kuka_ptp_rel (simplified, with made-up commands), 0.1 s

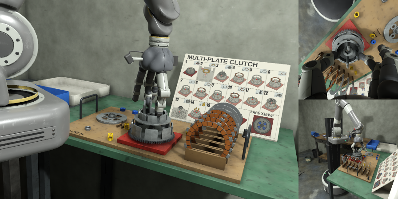R joints 13 16 20 123 -21 49 -69, 491 37 136, 0 0 -100, 37 93 0, 62, tips 0 -44 176, 30 95 176, 0 41 178, -30 102 174. Torso joints 782. Camera -69 -545 360, 66 71 -25, 74 -66 7

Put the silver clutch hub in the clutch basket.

PTP_REL {A1 -0.15, A2 0.94, A3 -0.25, A4 0.11, A5 -0.18, A6 -1.16, A7 0.63}
GRIP(46.8)
